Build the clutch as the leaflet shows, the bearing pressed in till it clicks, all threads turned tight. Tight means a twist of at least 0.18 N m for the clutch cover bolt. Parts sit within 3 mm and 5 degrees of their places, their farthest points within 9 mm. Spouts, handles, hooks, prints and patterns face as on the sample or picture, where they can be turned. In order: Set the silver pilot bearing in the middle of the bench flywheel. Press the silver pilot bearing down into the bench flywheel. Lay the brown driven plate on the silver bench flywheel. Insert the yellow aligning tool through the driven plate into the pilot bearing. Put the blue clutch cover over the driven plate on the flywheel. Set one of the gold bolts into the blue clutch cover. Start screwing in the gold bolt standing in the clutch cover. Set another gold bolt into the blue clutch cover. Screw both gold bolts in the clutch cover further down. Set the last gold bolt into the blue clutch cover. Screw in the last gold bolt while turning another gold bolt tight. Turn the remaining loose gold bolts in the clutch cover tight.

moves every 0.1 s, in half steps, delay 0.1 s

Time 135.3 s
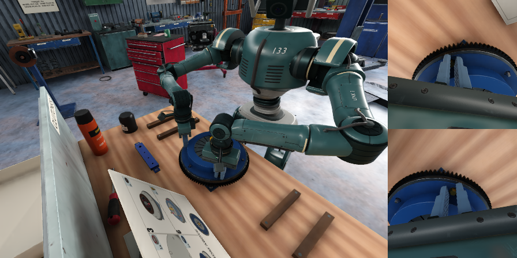C538 R484631392499600500487500599016e463579465 L515633352500600500409500542010e586570324

R501502504500560500500 L504500499500446500500
R501502506502584500500 L504500499500418500500
R503502506502600500500 L506500499500398502500
R505502505500606500500 L506500501500390502500e504506499
R505502505500600500500 L506500501500398500500
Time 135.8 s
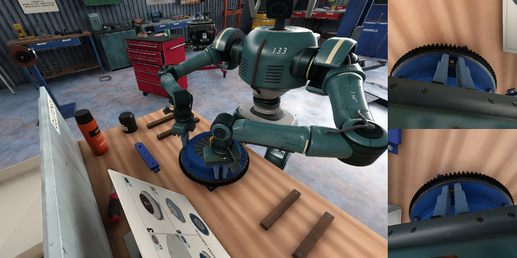C538 R484631393500600501546500589010e464582465 L516633352500600500401500485016e587572324

R503502504502562498500 L502498502500436500500
hold
hold
R500502502500500500500
L500500500500500500500
hold
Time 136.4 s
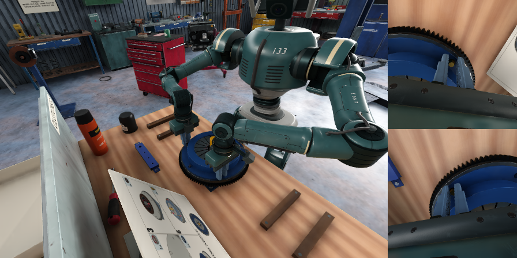C538 R484631394500600500582500557010e464584466 L517632352500600500420500440016e587573324

R500502502500496500510 L500500500500504500484
R500502500500472500506 L500500500500530500500
R498500498500446500500 L498500498500560500500
R497498494500420500500 L496500499500586498500
R497498494500404500500 L496500501500596498500
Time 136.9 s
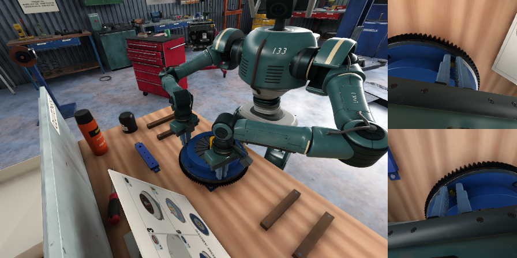C538 R484632394500600500569500573016e464583466 L517632352499600500409499460010e587573324

R497498496500420500500 L496500501500576500500
R500500498498448500500e496486499 L498500502500550500500
R500500498498462500500 L498500502500538500500
R500500498500464500500 L500500502500534500500
R500500498500464500500 L500500502500534498500
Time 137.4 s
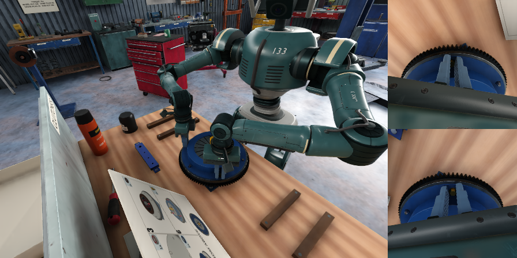C538 R484631393500600500511500599016e463580465 L516632352499600500402499522010e586571324

R500498498500466500500 L500500502500532498500
R500498500500478500500 L500500502500520500500
R502500500
hold
hold
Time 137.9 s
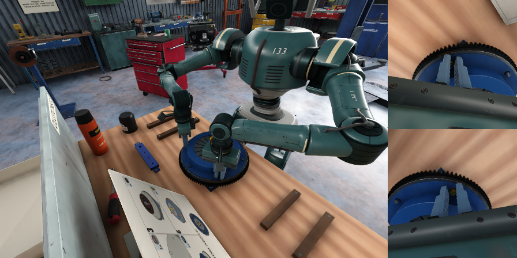C538 R484631392500600500487499599016e463579465 L515632352500600500409500542010e586571324

R500500502500530500484 L502500502500474500510
R501500504500564500500 L504500501500444500506e500500500
R501500506500588500500 L506500501500416500500
R501500506500600500500 L506500501500396502500
R503500506500606500500 L507500503500388502500
